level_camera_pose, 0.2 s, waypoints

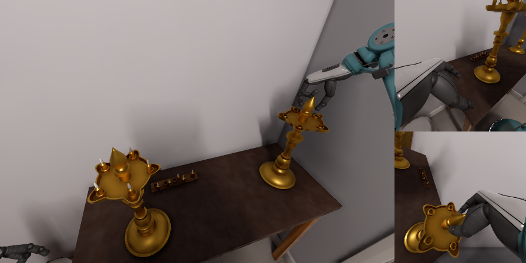R 376 273 498, 0 100 0, -81 0 58, 22, tips 15 18 124, 15 68 126, 7 44 75. L -392 503 101, 67 74 3, 5 0 -100, 48, tips 15 -4 125, 15 -90 126, 6 -44 74. Base. Head -18 38. Camera 652, 0 62 79, 100 0 0
R594568374500600500419500558022t500500500i500500500m500500500 L402626275567574503505500400048t500500500i500500500m500500500 B500500500 E500500

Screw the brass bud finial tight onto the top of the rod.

R595568374500600500426500567004t502527493i504476491m500500497 L402626275567574503504500400048
